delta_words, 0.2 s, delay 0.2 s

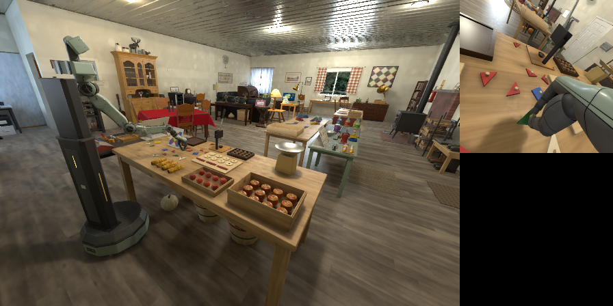R -490 683 1762, -2 100 0, 96 1 28, 0, tips 20 43 149, 22 69 151, 8 53 80, -13 50 71. Base. Camera 756, 1 38 92, 100 -3 0

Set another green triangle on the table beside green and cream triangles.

R right 23 down 34 near 4 cw 1 tipright 1t500505499i501495499m500500500r500500500
